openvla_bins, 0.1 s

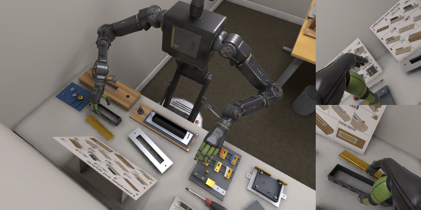R -307 17 1118, 18 66 73, -58 67 -47, 60, tips 15 9 125, 23 83 125, 7 84 125, -10 40 66, -22 39 59. L 199 215 894, -32 82 48, 52 -27 81, 96, tips 15 12 123, 21 -106 124, 4 -106 125, -13 -107 122, -28 -104 102. Base. Camera 1007, 3 -56 -83

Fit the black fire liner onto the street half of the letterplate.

129 132 133 128 128 128 131 128 136 127 128 124 128 127 124 127 128 128 127 128 128 128 128 128 128 128 128 128 255 128 128 128 128 128 128 128 128 128 128 128 128 128 128 128 128 128 128
